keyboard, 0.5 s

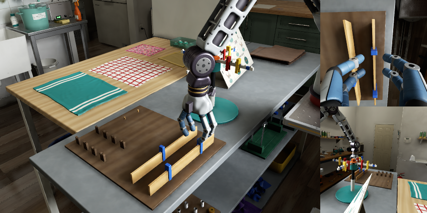R 101 534 761, 0 100 0, 74 0 -67, 39, tips 18 -28 146, 18 28 147, -18 28 146, -18 -28 146. Base. Camera 1499, -2 49 87, 100 4 0

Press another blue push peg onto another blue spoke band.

> d1 f31 x18 thumb 0 9 0 index 0 -6 0 middle 0 -8 0 ring 0 8 0
